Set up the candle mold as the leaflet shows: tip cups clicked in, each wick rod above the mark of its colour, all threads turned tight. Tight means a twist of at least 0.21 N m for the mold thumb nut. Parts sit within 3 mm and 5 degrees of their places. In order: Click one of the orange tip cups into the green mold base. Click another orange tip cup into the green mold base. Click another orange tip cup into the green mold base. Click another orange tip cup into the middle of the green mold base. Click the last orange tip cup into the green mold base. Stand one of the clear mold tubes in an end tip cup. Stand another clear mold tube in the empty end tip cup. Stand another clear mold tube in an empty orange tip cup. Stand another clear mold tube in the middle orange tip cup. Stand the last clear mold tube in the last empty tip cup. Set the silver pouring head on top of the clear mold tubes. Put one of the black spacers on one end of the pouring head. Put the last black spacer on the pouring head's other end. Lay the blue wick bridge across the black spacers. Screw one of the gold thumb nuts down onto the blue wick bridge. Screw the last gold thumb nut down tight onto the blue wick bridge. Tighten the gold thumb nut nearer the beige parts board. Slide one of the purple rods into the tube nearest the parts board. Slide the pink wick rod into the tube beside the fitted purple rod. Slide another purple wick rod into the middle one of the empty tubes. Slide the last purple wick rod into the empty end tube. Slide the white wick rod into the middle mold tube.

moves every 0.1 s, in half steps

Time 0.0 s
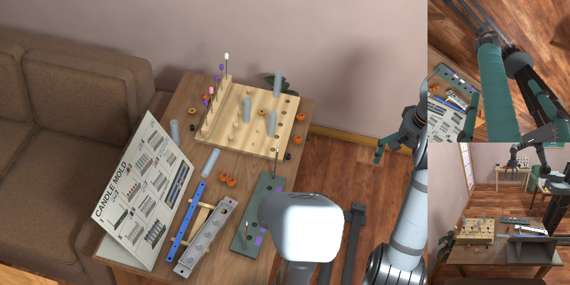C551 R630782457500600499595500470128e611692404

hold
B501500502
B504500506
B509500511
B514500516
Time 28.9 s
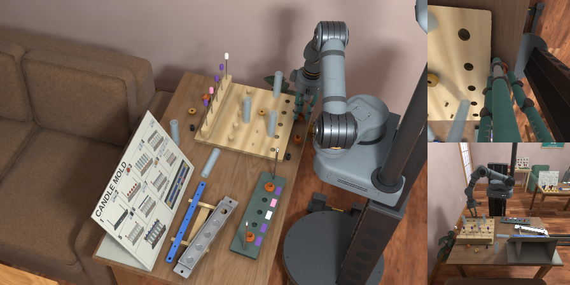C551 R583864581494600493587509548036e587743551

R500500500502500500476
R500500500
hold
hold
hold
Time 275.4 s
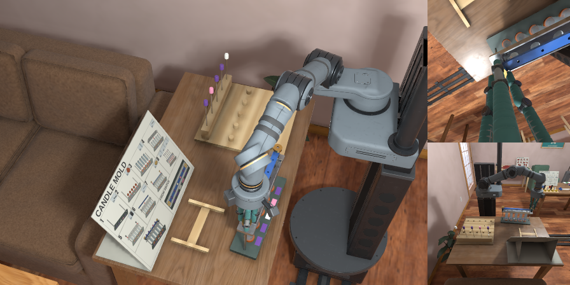C551 R524823441500600500520500598028e553740492

R500500500500610498500e499518504
R500500500500610500500
R500500500498612500500
R500500500498610498500
R500500500500610498500
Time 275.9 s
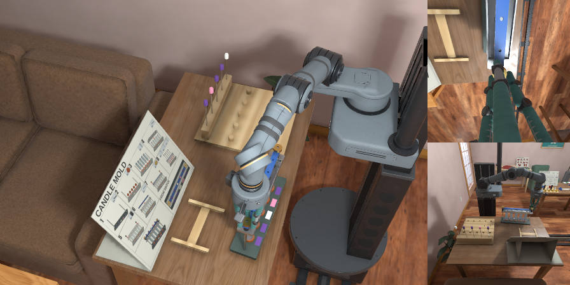C551 R524823441500600500596500529028e553743492

R500500500500610498500
R500500500500610500500
R500500500500612500500
R500500500500604498500e498518502
R500500500500564498500
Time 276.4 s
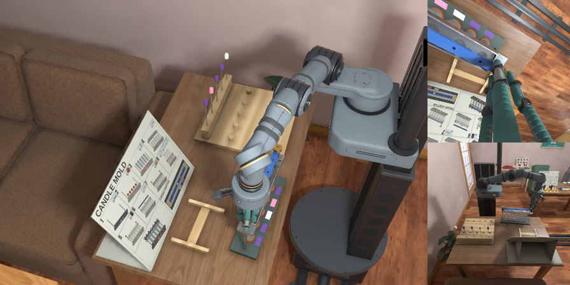C551 R524823441500600500574500432028e553747492

R500500500500522500500
hold
hold
R500500500500500500510
R500500500500500500509
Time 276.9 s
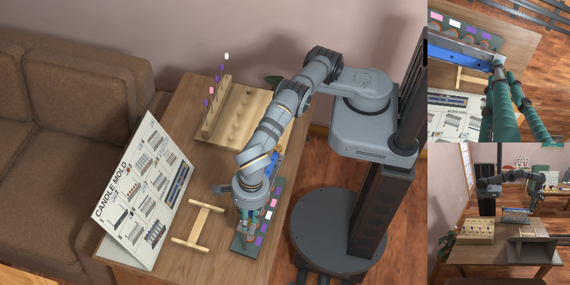C551 R524823441500600500567500425029e553747492

hold
hold
R500500500500492500500
R500500500500452500500
R500500500500410500500
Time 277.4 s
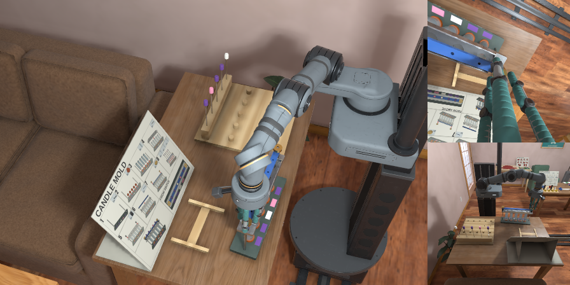C551 R524823441500600500572500431037e553747492

R500500500500392500500
R500500500500388500500
R500498500500390502500
R502500500500390502500e502494498
R500500498500388500500
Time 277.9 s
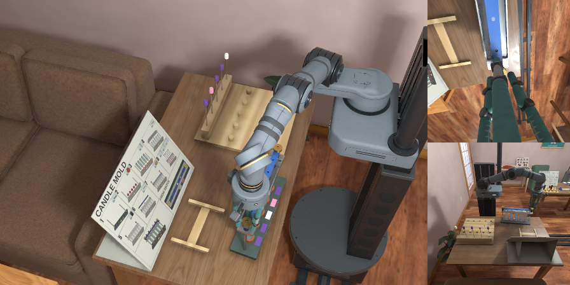C551 R524823441500600500593500536037e553743492

R500500500500388500500
R500500500500388500500
R500500500500388502500
R500500500500390500500
R500498500500390500500
